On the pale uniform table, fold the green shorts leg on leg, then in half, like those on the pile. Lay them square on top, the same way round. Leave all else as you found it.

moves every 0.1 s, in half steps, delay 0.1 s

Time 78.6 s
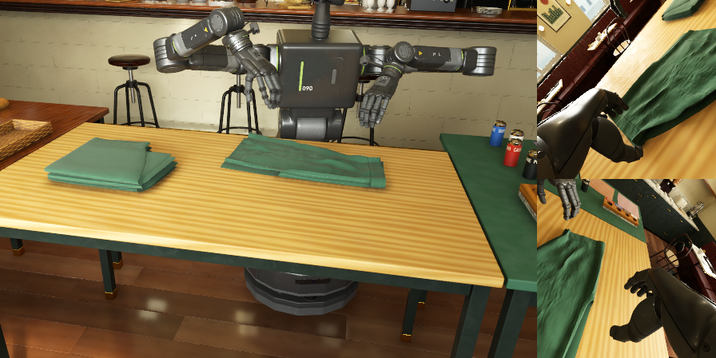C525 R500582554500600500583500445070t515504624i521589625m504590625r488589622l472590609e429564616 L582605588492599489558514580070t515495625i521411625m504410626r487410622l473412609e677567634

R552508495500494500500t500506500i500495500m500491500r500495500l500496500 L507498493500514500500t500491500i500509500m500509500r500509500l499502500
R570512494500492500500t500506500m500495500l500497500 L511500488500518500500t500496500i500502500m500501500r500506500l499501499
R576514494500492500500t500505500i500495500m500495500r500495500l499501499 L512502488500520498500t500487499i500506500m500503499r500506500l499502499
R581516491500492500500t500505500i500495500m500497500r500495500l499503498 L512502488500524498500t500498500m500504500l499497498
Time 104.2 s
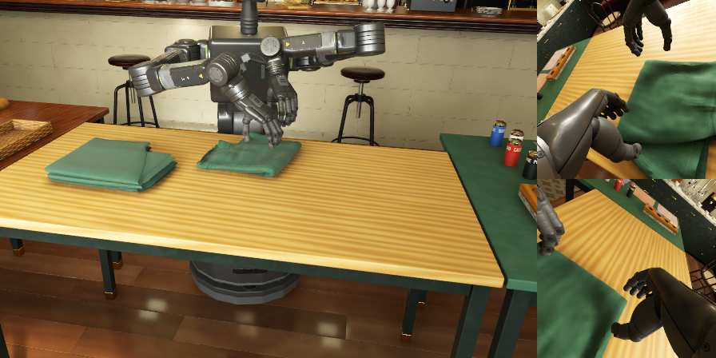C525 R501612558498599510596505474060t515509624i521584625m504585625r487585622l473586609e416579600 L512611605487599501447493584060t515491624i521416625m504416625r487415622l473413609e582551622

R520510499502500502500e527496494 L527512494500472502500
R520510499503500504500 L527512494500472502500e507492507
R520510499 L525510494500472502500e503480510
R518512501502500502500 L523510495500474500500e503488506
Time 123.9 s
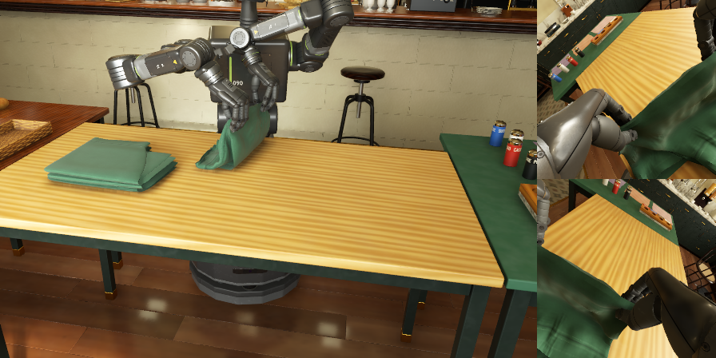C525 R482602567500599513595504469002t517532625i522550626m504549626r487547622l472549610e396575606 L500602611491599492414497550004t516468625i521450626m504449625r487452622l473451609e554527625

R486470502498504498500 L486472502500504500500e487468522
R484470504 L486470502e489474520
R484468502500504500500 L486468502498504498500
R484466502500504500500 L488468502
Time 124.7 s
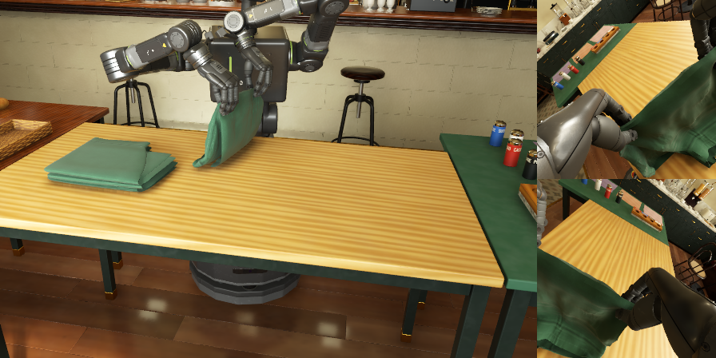C525 R475589567503599512593501463002t517532625i522550626m504549626r487547622l472549610e391570609 L494589610492599491417498555004t516468625i521450626m504449625r487452622l473451609e551519631

R480460503500504500500 L494460499498504500500
R482458504500506498500 L498460498498506500500
R482456502500510498500 L502458498498510498500
R480458503500516500500e486476512 L503458494498514500500
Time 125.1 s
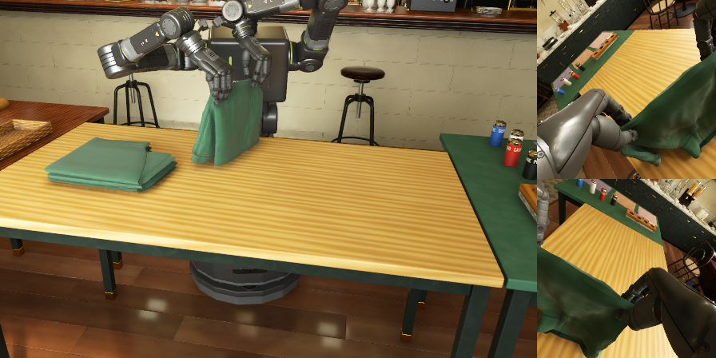C525 R471581567505599511591500459002t517532625i522550626m504549626r487547622l472549610e389567611 L493581609493599490420500559004t516468625i521450626m504449625r487452622l473451609e552517633

R480456503498520500500e484472514 L507456489500518500500
R482456502498520500500 L510458484500520500500
R482456502500520500500 L513458480500522500500
R482458502500520500500 L515460478500522500500
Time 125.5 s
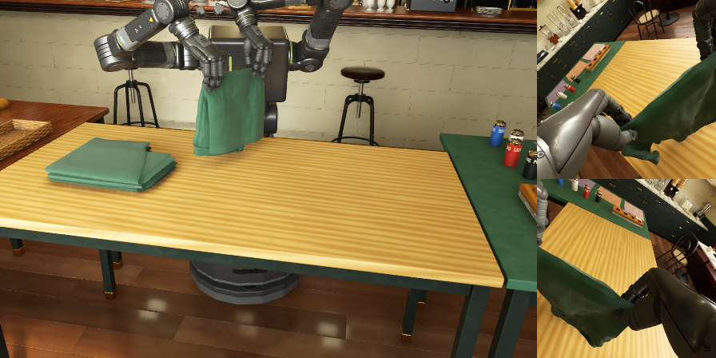C525 R466572567507599510584500446002t517532625i522550625m504549626r487547622l472549610e386562613 L494573606491599492429500570004t516468625i521449626m504449625r487452622l473451609e558516635

R484462504500522502500t502535485 L515462480498522500500
R485466506500522502500 L516468484498522500500
R485470508500524500500 L514470486500524500500
R486474512500524500500 L514474488500524500500
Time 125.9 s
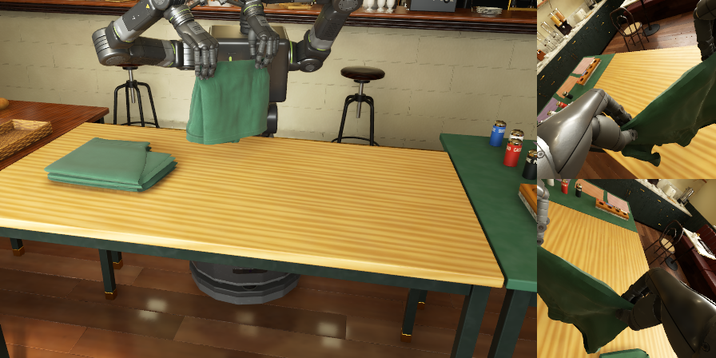C525 R463566568508599509574500433002t516532625i522550625m504549626r487547622l472549610e384558616 L497566601490599493442500581004t517468625i521449626m504449625r487452622l473451609e565518636

R486476516500524500500 L515476490500524502500
R487476524500524500500 L517478494500524502500
R490478528500524500500 L517478494498524500500e534508509
R490480532500524502500 L516482496498524500500e534510509
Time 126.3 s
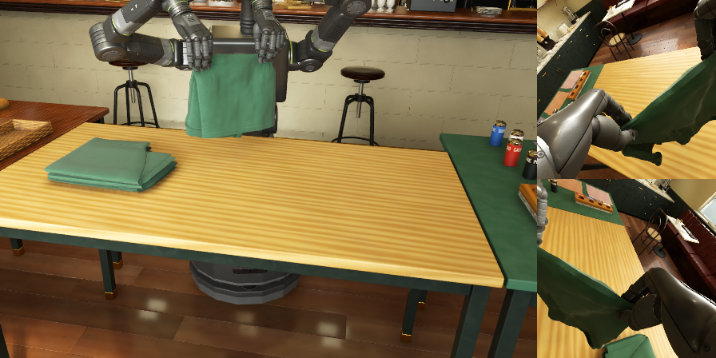C525 R460561572510599507561500421002t516532625i522550625m504549626r487547622l472549610e381555619 L500561599489599495457500590004t517468625i521449626m504449625r487452622l473451609e572520637

R493484533500524502500e488480518 L516484496500524500500e533514506
R494486533500522500500e490482516 L516488498500524500500
R498488533500522500500e494482513 L514490500500522500500
R500492532500520500500 L512492502500520502500
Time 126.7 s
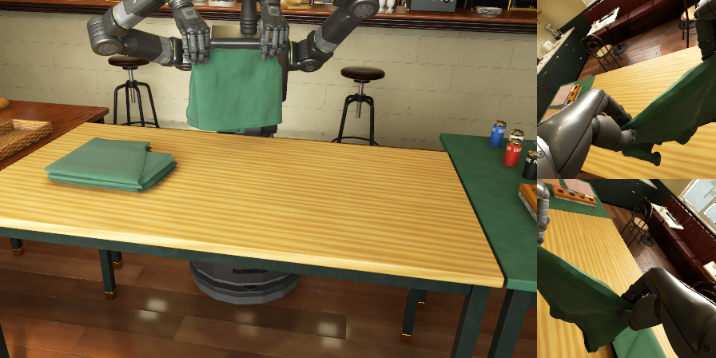C525 R459559579511599505546500411002t516532625i522549625m504549626r487547622l472549610e379551623 L503559598489599497473500596003t517468625i521449626m504449625r487452622l473451609e579523638

R500494532500520500500 L511494505500520502500
R501494534500520500500 L511494505500520500500
R501492536500518500500 L511494507500518500500
R503494538500516500500 L511494507498518500500
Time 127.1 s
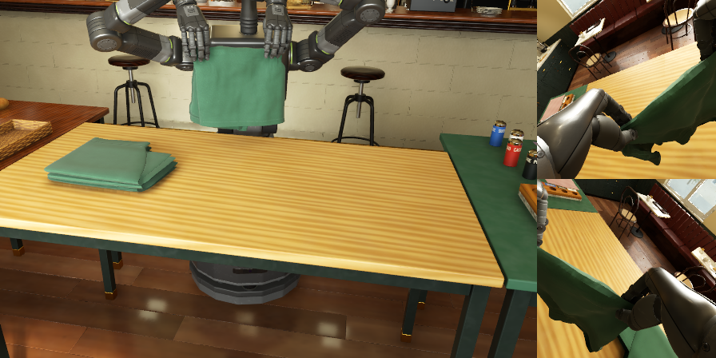C525 R459558585512599503533499406002t516532625i522549625m504549626r487547622l472549610e378548625 L505558598488599499487500599003t517468625i521449626m504449625r487452622l473451609e584526638

R503494536500516500500 L509496509500516500500
R503496534502516502500 L507496509500516500500
R502494532502514502500 L507496509500514502500
R502496532500512500500 L507496509500514502500
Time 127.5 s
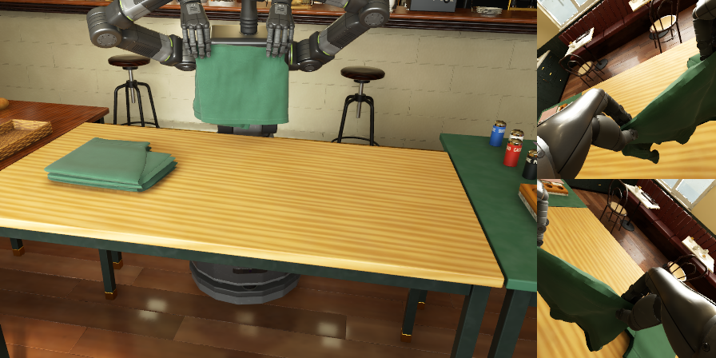C525 R459558592511599503522500402002t516532625i522549625m504549626r487547622l472549610e378545626 L506558600487599500498500600003t518468625i521449626m504449625r487452622l473451609e588529639

R502496530500512500500 L507496509500512500500
R500496526500510500500 L505496507500510500500
R500498516 L503498506500506500500
R499498506500502500500
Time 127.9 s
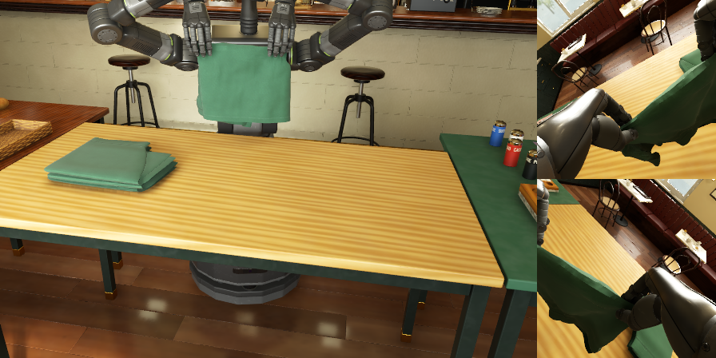C525 R459558597512599501515500401002t516532625i522549625m504549626r487547622l472549610e378544627 L507558601487599501506500600003t518468625i521449626m504449625r487452622l473451609e590531640

hold
R500496502
hold
hold
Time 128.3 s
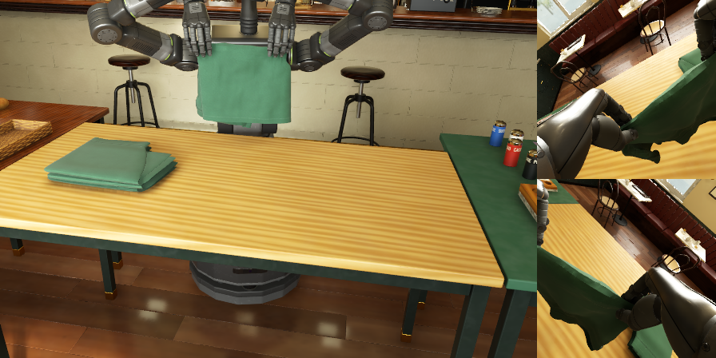C525 R459558597512599502515500401002t516532625i522549625m504549626r487547622l472549610e379544627 L507558601487599501506500600003t518468625i521449626m504449625r487452622l473451609e590531640

hold
hold
hold
hold
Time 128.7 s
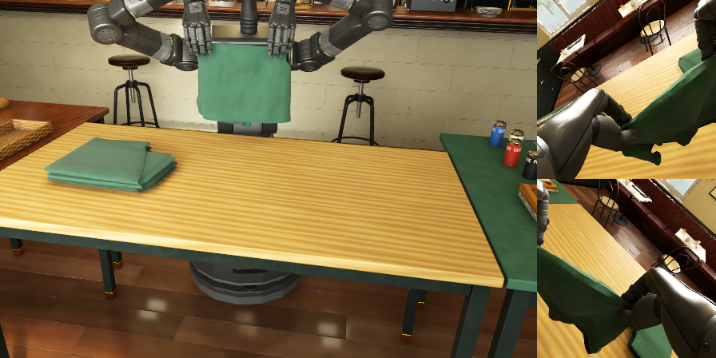C525 R459558597512599502515500401002t516532625i522549625m504549626r487547622l472549610e379544627 L507558601487599501506500600003t518468625i521449626m504449625r487452622l473451609e590531640

hold
hold
hold
hold
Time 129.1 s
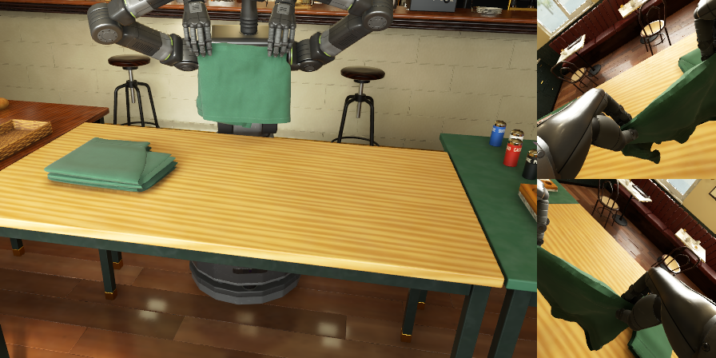C525 R459558597512599502515500401002t516532625i522549625m504549626r487547622l472549610e379544627 L507558601487599501506500600003t518468625i521449626m504449625r487452622l473451609e590531640

hold
hold
hold
hold
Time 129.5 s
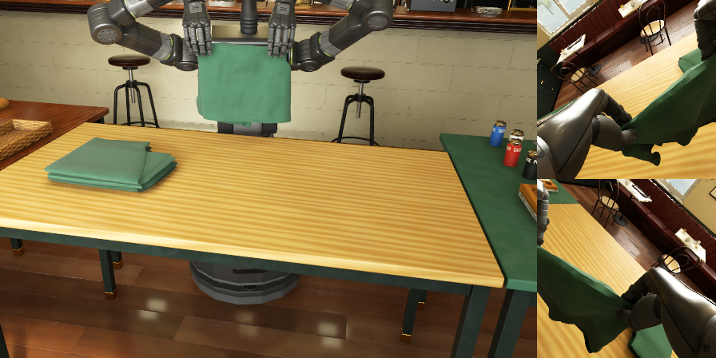C525 R459558597512599502515500401002t516532625i522549625m504549626r487547622l472549610e379544627 L507558601487599501506500600003t518468625i521449626m504449625r487452622l473451609e590531640

hold
hold
hold
hold
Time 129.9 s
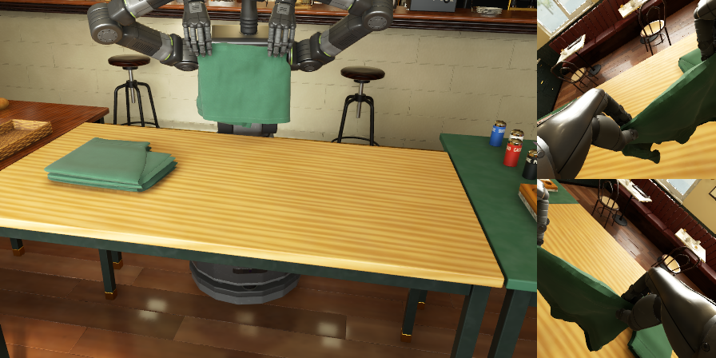C525 R459558597512599502515500401002t516532625i522549625m504549626r487547622l472549610e379544627 L507558601487599501506500600003t518468625i521449626m504449625r487452622l473451609e590531640

hold
hold
hold
hold
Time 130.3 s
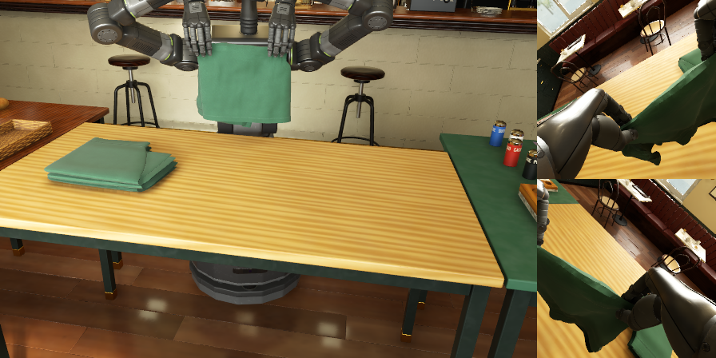C525 R459558597512599502515500401002t516532625i522549625m504549626r487547622l472549610e379544627 L507558601487599501506500600003t518468625i521449626m504449625r487452622l473451609e590531640

hold
hold
hold
hold
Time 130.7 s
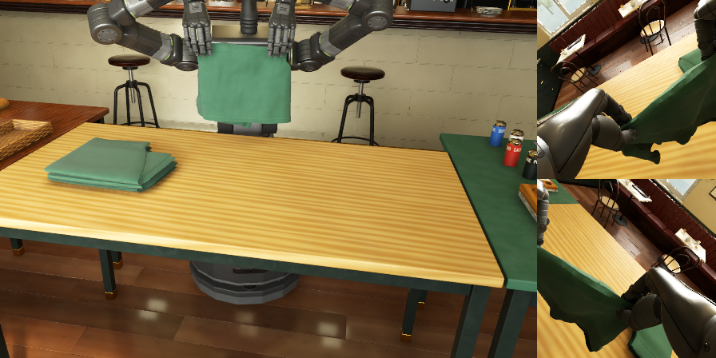C525 R459558597512599502515500401002t516532625i522549625m504549626r487547622l472549610e379544627 L507558601487599501506500600003t518468625i521449626m504449625r487452622l473451609e590531640

hold
hold
hold
hold
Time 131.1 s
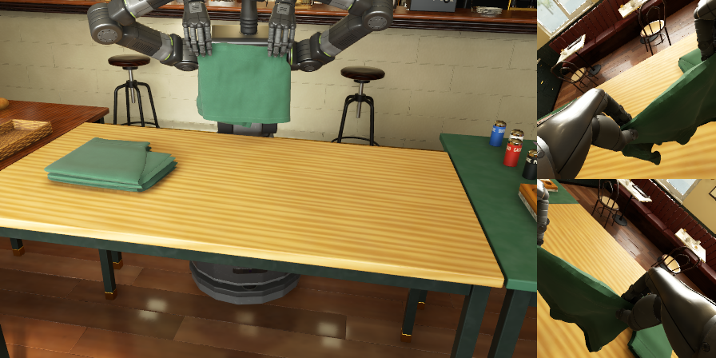C525 R459558597512599502515500401002t516532625i522549625m504549626r487547622l472549610e379544627 L507558601487599501506500600003t518468625i521449626m504449625r487452622l473451609e590531640

hold
hold
hold
B501494496
B502483489
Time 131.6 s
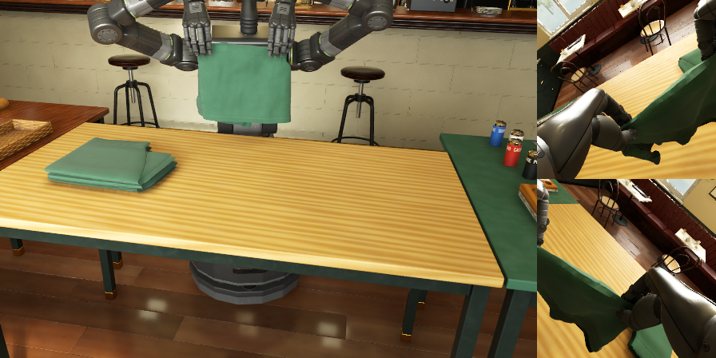C525 R459558597512599502515500401002t516532625i522549625m504549626r487547622l472549610e378544627 L507558601487599501506500600003t518468625i521449626m504449625r487452622l473451609e589531639

B504470480
B505458472
B506449466
B506443463
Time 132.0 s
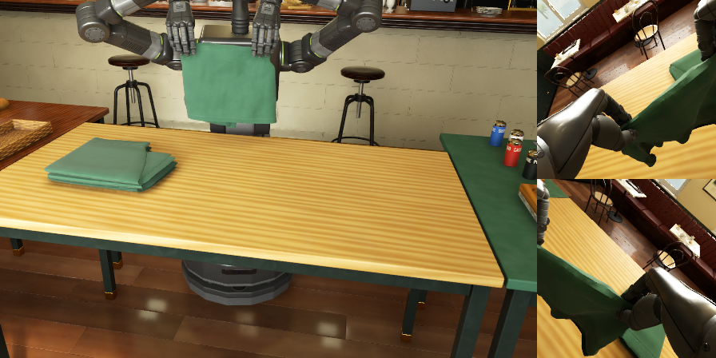C525 R439558596512599501508500400002t516532625i522549625m504549626r487547622l472549610e355544633 L487558597487599502512500599003t518468625i521449626m504449625r487452622l473451609e567531628

B506440460
B506441461
B506444462
B505449466
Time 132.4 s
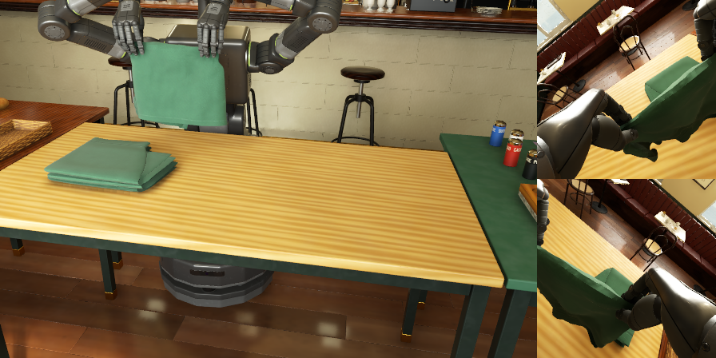C525 R401558598512599499497500400002t516532625i522549625m504549626r487548622l472549610e324544644 L449558594488599503524500597003t518468625i521449626m504449625r487452622l473451609e534531615

B504458471
B503470480
B502482488
hold
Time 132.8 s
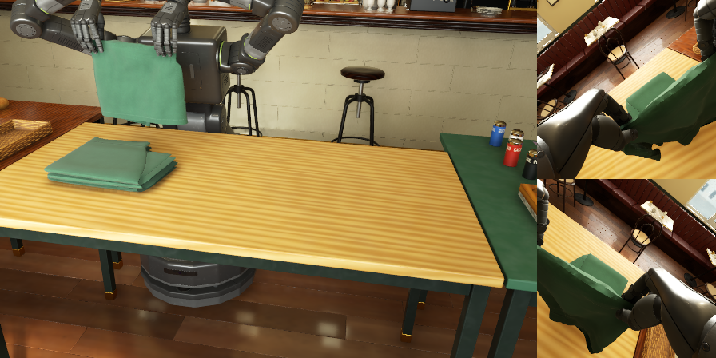C525 R377558603512599498489500401002t516532625i522549625m504549626r487548622l472549610e307543652 L424558594489599504531500595003t518468625i521449626m504449625r487452622l473451609e515531610

hold
hold
hold
hold
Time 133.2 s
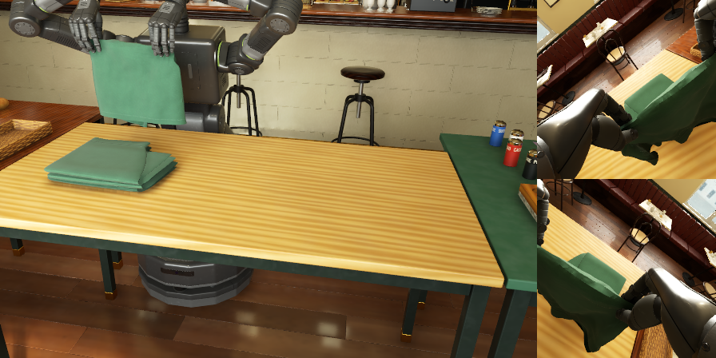C525 R378558602511599499489500401002t516532625i522549625m504549626r487548622l472549610e307544652 L425558594488599504531500595003t518468625i521449626m504449625r487452622l473451609e515531610

hold
hold
hold
hold
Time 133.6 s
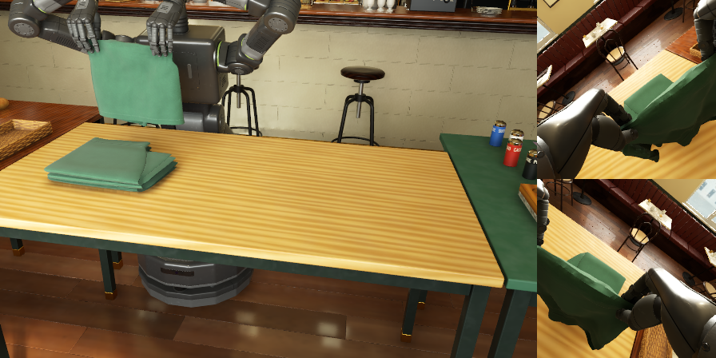C525 R377558603512599498489500401002t516532625i522549625m504549626r487548622l472549610e307544652 L424558594488599504531500595003t518468625i521449626m504449625r487452622l473451609e514531610

hold
hold
hold
hold
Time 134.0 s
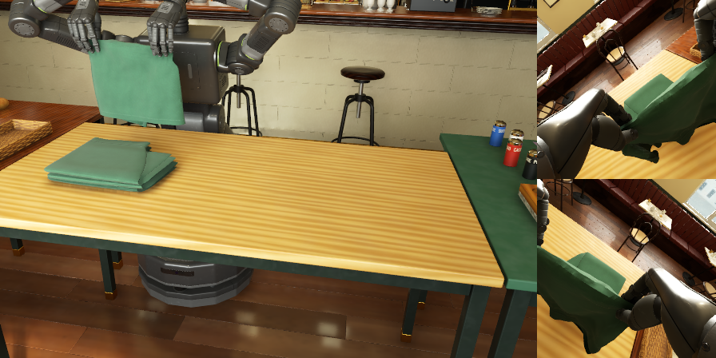C525 R377558603512599498489500401002t516532625i522549625m504549626r487548622l472549610e307544652 L424558594488599504531500595003t518468625i521449626m504449625r487452622l473451609e514531610

hold
hold
hold
hold
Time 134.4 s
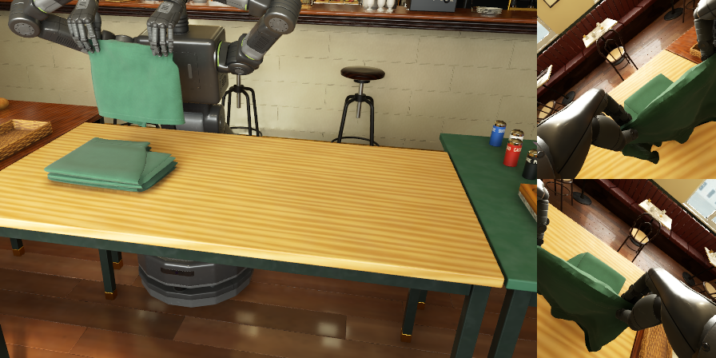C525 R377558603512599498489500401002t516532625i522549625m504549626r487548622l472549610e307544652 L424558594488599504531500595003t518468625i521449626m504449625r487452622l473451609e514531610

hold
hold
hold
hold
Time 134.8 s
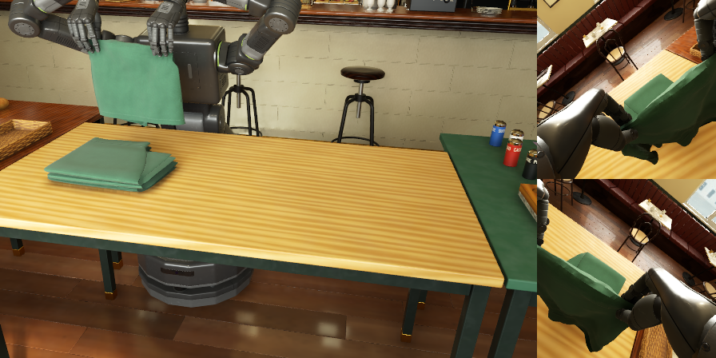C525 R377558603512599498489500401002t516532625i522549625m504549626r487548622l472549610e307544652 L424558594488599504531500595003t518468625i521449626m504449625r487452622l473451609e514531610

hold
hold
hold
hold
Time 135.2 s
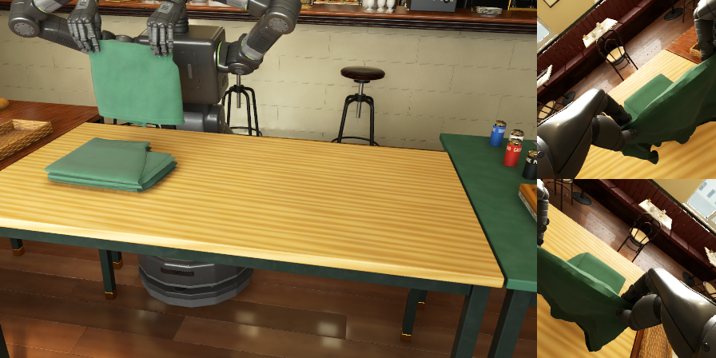C525 R377558603512599498489500401002t516532625i522549625m504549626r487548622l472549610e307544652 L424558594488599504531500595003t518468625i521449626m504449625r487452622l473451609e514531610

hold
hold
hold
hold
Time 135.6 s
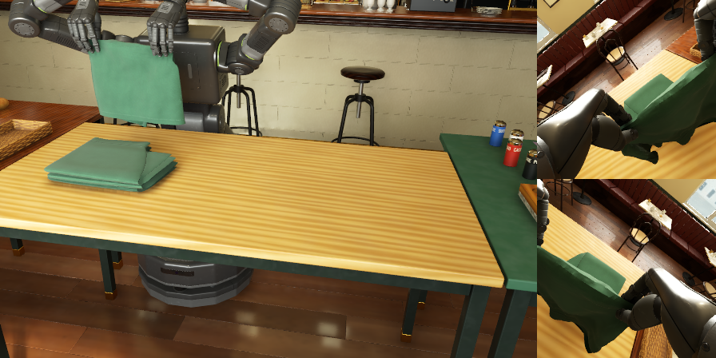C525 R377558603512599498489500401002t516532625i522549625m504549626r487548622l472549610e307544652 L424558594488599504531500595003t518468625i521449626m504449625r487452622l473451609e514531610

hold
hold
hold
hold
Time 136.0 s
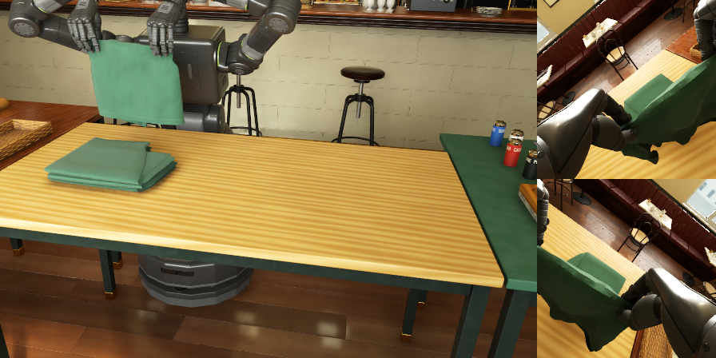C525 R377558603512599498489500401002t516532625i522549625m504549626r487548622l472549610e307544652 L424558594488599504531500595003t518468625i521449626m504449625r487452622l473451609e514531610

hold
hold
hold
hold
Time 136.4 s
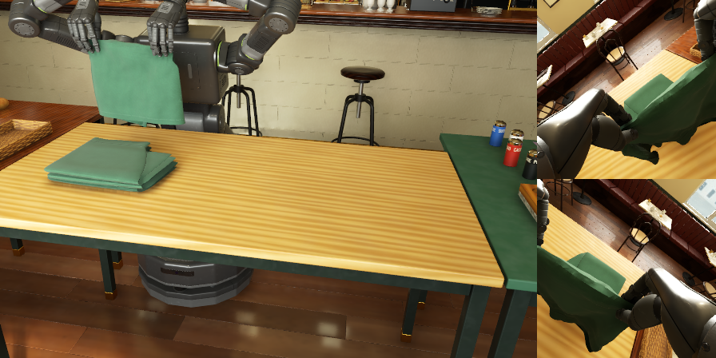C525 R377558603512599498489500401002t516532625i522549625m504549626r487548622l472549610e307544652 L424558594488599504531500595003t518468625i521449626m504449625r487452622l473451609e514531610

hold
hold
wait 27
R499504494 L499504494
R498514486 L498512486
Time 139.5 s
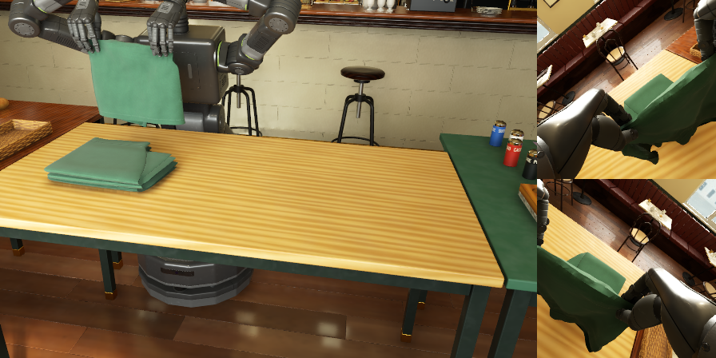C525 R377558602512599498489500401002t516532625i522549625m504549626r487548622l472549610e307544652 L424558594488599504531500595003t518468625i521449626m504449625r487452622l473451609e514531610

R497520478 L497520478
R497520478 L497520476
R497522476 L497522476
R496524474 L497524476
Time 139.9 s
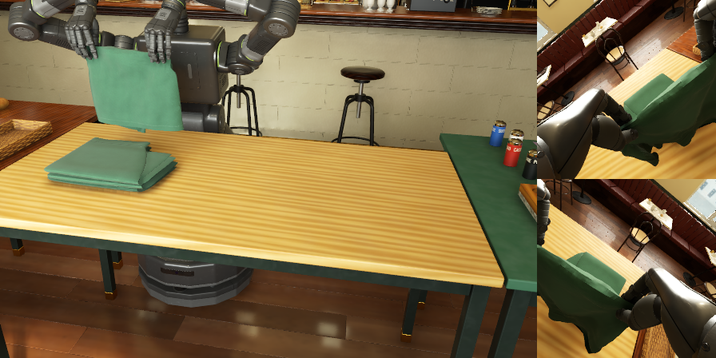C525 R376563597512599499489500401002t516532625i522549625m504549626r487548622l472549610e306547650 L423563588488599504531500595003t518468625i521449626m504449625r487452622l473451609e514534607

R496526472 L496526472
R496528472 L496528470
R494532471 L496532468500502500500
R494534469502500500500 L496534468
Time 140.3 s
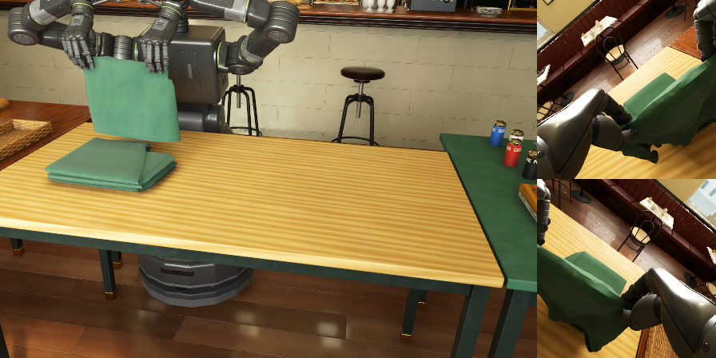C525 R375570590512599499489500401002t516532625i522549625m504549626r487548622l472549610e306551648 L422570582488599504532500595003t518468625i521449626m504449625r487452622l473451609e513538604

R496534468504500499500 L496534468502500500500
R495536466 L495536466504500497500e492514489
R495538466502500500500 L495538466
R495540466502500500500 L495538464502500500500
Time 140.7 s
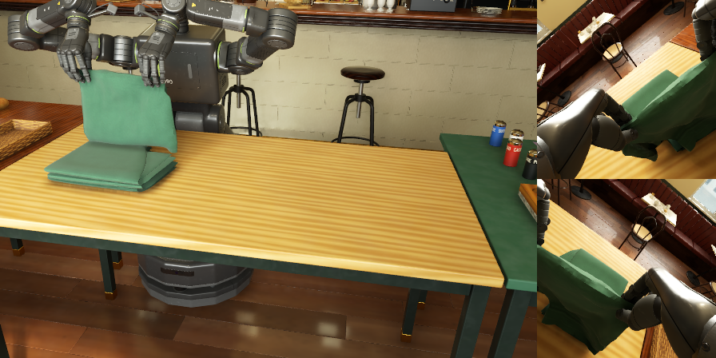C525 R373578583512599501489503401002t516532625i522549625m504549626r487548622l472549610e306555646 L420578574490599506532497595003t518468625i521449626m504449625r487452622l473451609e512542602

R493540465504500499500 L495540464504500499500
R493538465504500499500e503516490 L493540465
R495538462504500499500e506512487 L493540465504502499500
R495540462504500499500 L495538462506502499500
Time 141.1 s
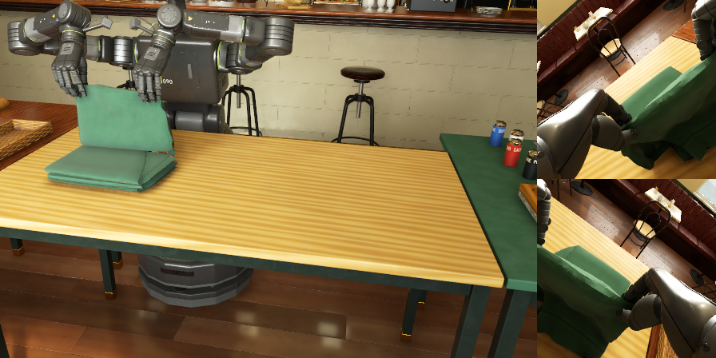C525 R372587575513599505489506401002t516532625i522549625m504549626r487548622l472549610e307559643 L419587566490599509533494594003t518468625i521449626m504449625r487452622l473451609e510548598

R495538462506500499500 L495538462506500497500
R493538463506500499500 L495538462506500497500
R493538463506498499500 L495538462506500499500
R493538463508498499500 L495538462508502499500
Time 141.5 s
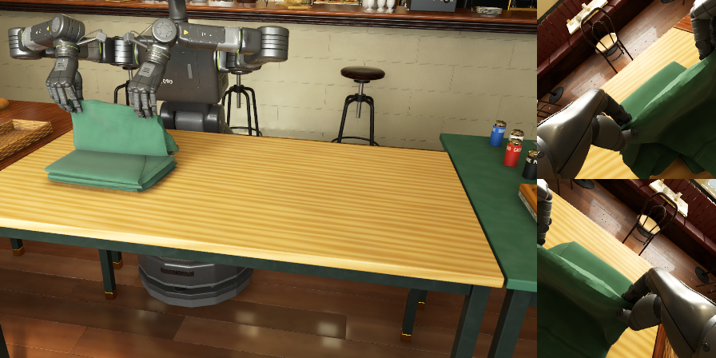C525 R370596566513599509490511401002t516532625i522549625m504549626r487548622l472549610e309563639 L417596558492599514533489594003t518468625i521449626m504450625r487452622l473451609e506553595

R495534462508500499500 L493536463506502499500
R495534462506500499500 L495534462506500497500
R495534464506500499500 L495532464508500497500
R493532467508500501500 L493532465508502499500e472514490
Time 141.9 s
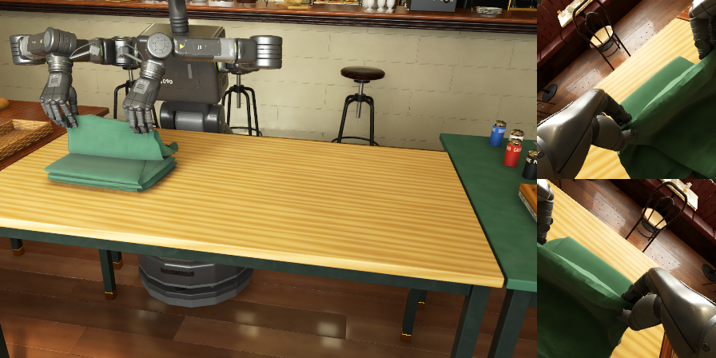C525 R369604558514598515491516402002t516532625i522549625m504549626r487548622l472549610e313567634 L416604550494598520533483593003t518468625i521449626m504450625r487452622l473451609e501558593

R493530467508498501500 L493532467508502499500e470514490
R496528468508498499500 L496528468508500497500e468518490
R496526470510500499500 L496526470508500497500
R496526470510500499500 L496524470508502497500
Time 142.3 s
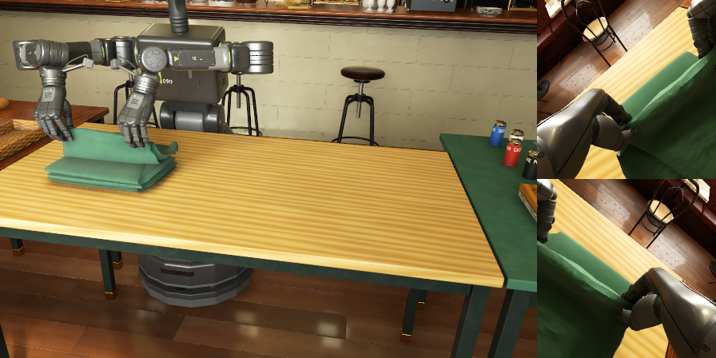C525 R367611551514596522492524403002t516532625i522549625m504549626r487548622l472549610e318569629 L414611542496596526533477591003t518468625i521449626m504450625r487452622l473451609e495561591

R496522472508500499500 L496522472508502497500
R496520474506500499500 L496522474508500497500
R497518478506498499500 L497518478506500499500
R498514482504498499500 L498514482506500499500
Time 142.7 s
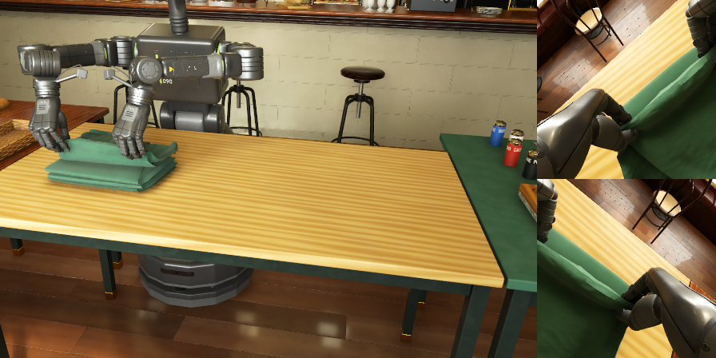C525 R366616546515595528493530405002t516532625i522549625m504549626r487548622l472549610e323572625 L413616537498595532534471589003t518468625i521450626m504450625r487452622l473451609e488565589

R499506490502500500500 L499506490
hold
R503498504
hold
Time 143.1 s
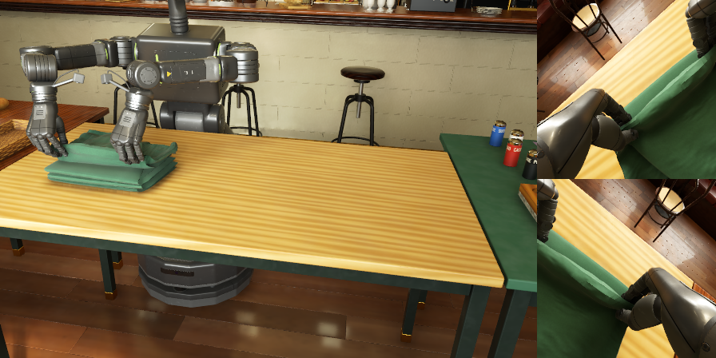C525 R366617544515594529493530405002t516532625i522549625m504549626r487548622l472549610e324572624 L413617535499594533534469589003t518468625i521450626m504450625r487452622l473451609e486566589

hold
hold
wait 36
R499500496502500502500 L500502498502502500500
R499504490504500501500 L499506492
